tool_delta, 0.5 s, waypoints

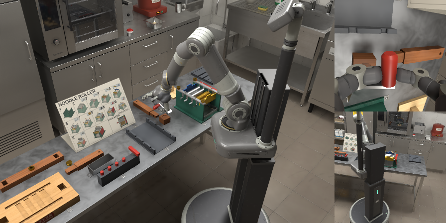R -54 1139 1606, -28 91 29, -66 -40 64, 15, tips 0 -22 157, 30 95 176, 0 16 159, -30 97 176. Base. Camera 2115, 0 59 81, 100 -1 0

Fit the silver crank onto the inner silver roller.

R375513496486500505485t500514494i500500500m500478487r500500500 B500500500
